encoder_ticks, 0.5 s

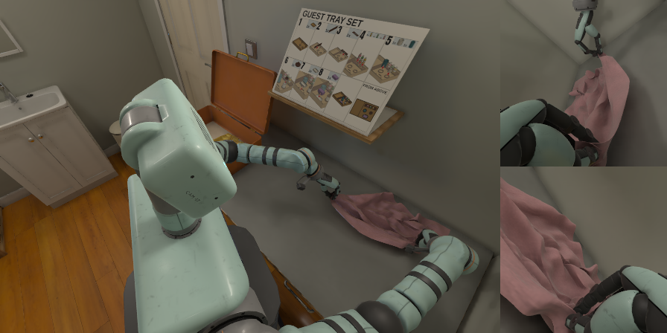R joints 56 13 -7 42 58 -67 -15, 665 -145 66, 4 3 -100, 80 60 5, 0, tips 18 39 102, 17 48 105, 2 41 103. L joints 36 43 -38 104 61 -65 31, 514 133 104, 12 -8 -99, -79 60 -14, 0, tips 15 -42 102, 20 -50 106, 3 -44 104. Torso joints 296. Base. Camera 68 -251 836, 23 66 -72, 91 -40 -7
2686,2198,1972,2531,2713,1287,1881,0,18,39,102,17,48,105,2,41,103,2461,2537,1616,3231,2744,1314,2398,0,15,-42,102,20,-50,106,3,-44,104,296,0,0,2048

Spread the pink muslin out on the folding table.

2723,2175,2009,2393,2699,1348,1791,0,19,68,82,16,20,90,4,34,98,2471,2539,1572,3188,2744,1360,2387,0,15,-52,97,17,-34,100,3,-41,103,329,0,0,2048
